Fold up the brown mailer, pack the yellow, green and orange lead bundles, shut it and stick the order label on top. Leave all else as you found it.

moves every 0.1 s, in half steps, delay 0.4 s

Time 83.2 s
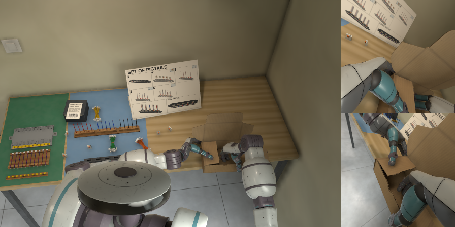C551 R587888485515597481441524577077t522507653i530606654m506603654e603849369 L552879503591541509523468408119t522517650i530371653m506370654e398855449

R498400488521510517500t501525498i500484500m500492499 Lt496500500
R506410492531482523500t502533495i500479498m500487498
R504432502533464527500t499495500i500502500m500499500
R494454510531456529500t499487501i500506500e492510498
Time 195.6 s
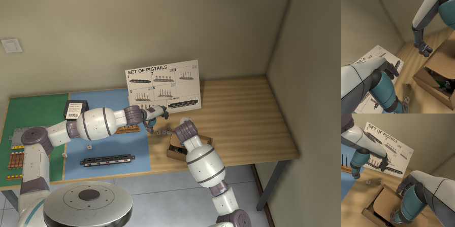C551 R524852504501600504521496598060t521518654i530598654m506598654e571853389 L491860533510599509430513430091t521498653i530387655m506387655e361816474

L572570507502542496500e590538497
L554578492502524498500e562536492
L530558489502510498500e532528493
L510530492
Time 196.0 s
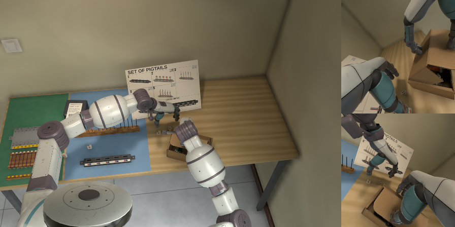C551 R524852504501600504521496598060t521517653i530598654m506598654e571853389 L502865539504600502408505461091t521498653i530387655m506387655e375817477

Rt499501500
Rt499501501
hold
hold
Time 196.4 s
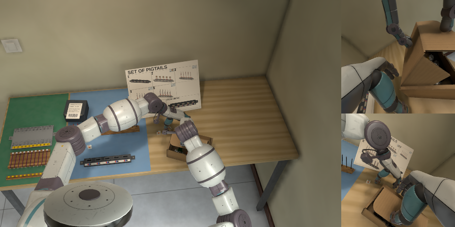C551 R524853504501600504521496598061t521517653i530598654m506598654e571853389 L515881539506600501402506482091t521498653i530387655m506387655e390825476

hold
L502500500
hold
Rt501500500
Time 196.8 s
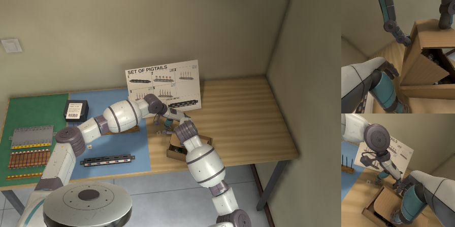C551 R524852504501600504521496598060t521518654i530598654m506598654e571853389 L515881539507600501402507482091t521498653i530387655m506387655e390825476

hold
hold
R506502498512506498500t500500499 L496502492
R512506492522512495500 L495502482
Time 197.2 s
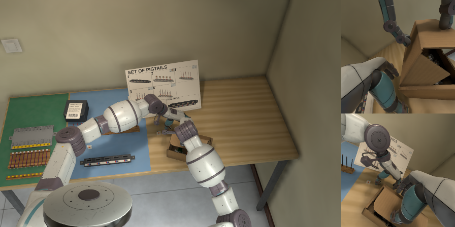C551 R524852504501600504521496598060t521518654i530598654m506598654e571853389 L515881538507600501402507481091t521498653i530387655m506387655e390825476

R511514486528512493500 L493500476
R505518486530508491500e514530444 L495498478500498500500
R500526488526504493500 L494502488
R498532494520500495500
R502538504512500496500
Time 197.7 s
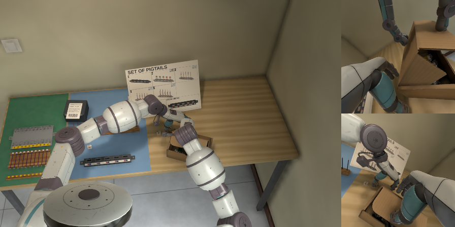C551 R525853504503599512525488596060t522518653i530598654m506598654e572855385 L514881537507600501402507481091t521498653i530387655m506387655e389825475

R504536512t500499501
R503530516496500500500
R505526518490500502500
R505522518486500503500
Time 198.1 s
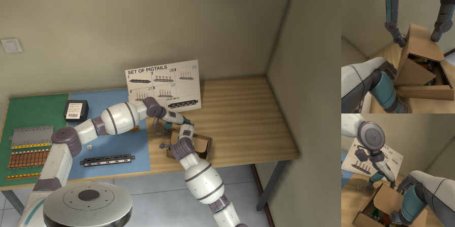C551 R526857502508595530528469591059t521518653i530598654m506598654e574861375 L513881534507600502402507481091t521498653i530387655m506387655e386825475

R505520516486500503500
R504520510
R500524502
R498524494500500502500t500503499 L502500500
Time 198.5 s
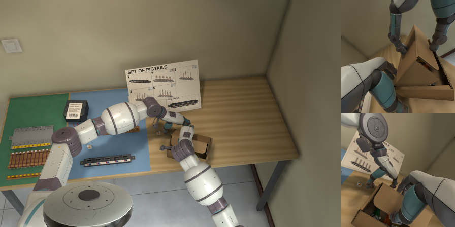C551 R527864505508596527528472592061t521516654i530598654m506598654e572863376 L513881534507600502402507481091t521498653i530387655m506387655e386825475

R498522490496500502500t500503499m501499500
R498520490494500502500t500507499i500496500m500497500
R496516488492500504500e504494498
R497508484480500507500
